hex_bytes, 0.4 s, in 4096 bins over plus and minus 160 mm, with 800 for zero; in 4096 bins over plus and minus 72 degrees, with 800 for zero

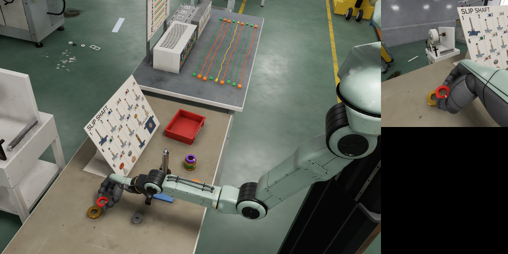R -247 1109 797, -56 76 -32, -49 0 87, 23, tips 19 27 148, 20 84 150, 8 54 76, -14 52 68. Base. Camera 1967, 5 66 75, 100 -8 0

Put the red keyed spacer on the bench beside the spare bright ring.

85B80088982E8017C0EF7800800800800800800800800800800800800800800800
